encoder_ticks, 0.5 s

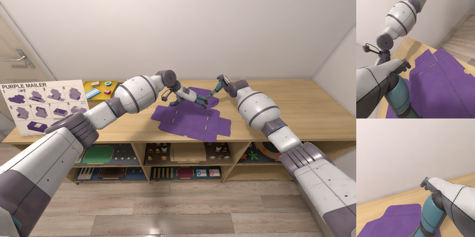R joints 54 29 -38 66 36 -35 63, 956 -234 101, 38 56 -74, 88 -47 9, 119, tips 21 -45 130, 30 160 131, 6 160 132. L joints 69 21 -65 73 83 -59 -62, 775 -61 93, 24 -6 -97, 9 100 -3, 119, tips 21 45 130, 30 -160 130, 6 -160 132. Torso joints 551. Base. Head 0 48. Camera 131 1 708, 67 0 -75, 0 -100 0
2668,2378,1613,2796,2454,1653,2767,119,21,-45,130,30,160,131,6,160,132,2833,2286,1312,2875,2995,1382,1340,119,21,45,130,30,-160,130,6,-160,132,551,0,0,2048,2051,2598

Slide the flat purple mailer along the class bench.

2668,2378,1612,2795,2456,1654,2766,119,21,-45,130,30,160,131,6,160,132,2806,2230,1317,2741,3047,1356,1107,119,21,45,130,30,-160,130,6,-161,131,551,0,0,2048,2050,2597
